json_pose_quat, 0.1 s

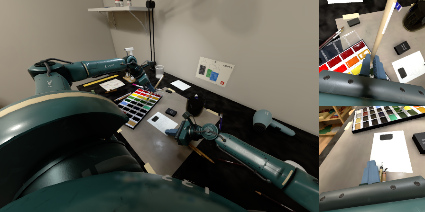R 342 258 16, -27 80 -54, 95 32 0, 0. L 460 504 111, 47 -26 -84, -48 -88 0, 10. Base. Head 46 41. Camera 88 60 475, 52 54 -66, 72 -70 0
{"right": {"position": [0.342, 0.258, 0.016], "rotation": [0.391, -0.511, -0.713, -0.281], "gripper": 0.000}, "left": {"position": [0.460, 0.504, 0.111], "rotation": [0.069, 0.929, -0.239, 0.273], "gripper": 0.010}, "base": [0.000, 0.000, 0.000], "head": [0.800, 0.722]}

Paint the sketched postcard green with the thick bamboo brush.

{"right": {"position": [0.342, 0.258, 0.013], "rotation": [0.389, -0.512, -0.714, -0.278]}, "left": {"position": [0.454, 0.520, 0.111], "rotation": [0.070, 0.929, -0.238, 0.273], "gripper": 0.000}}
